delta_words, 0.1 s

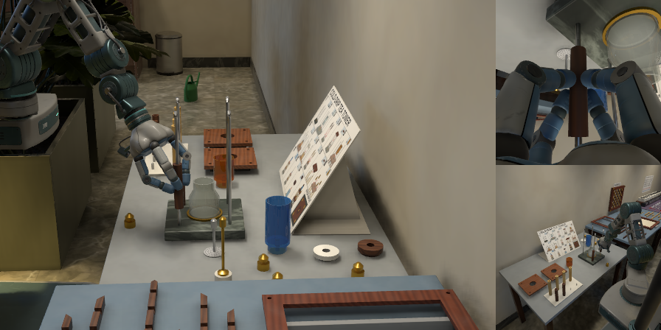R -164 605 1484, 52 79 -32, 85 -44 30, 18, tips 0 -17 156, 17 0 156, 0 19 158, -20 0 158. Base. Camera 1459, 0 35 94, 100 0 0

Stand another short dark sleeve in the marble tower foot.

R left 1 down 34 tipaway 0 close 15t500505498i493502497m501484491r515502492
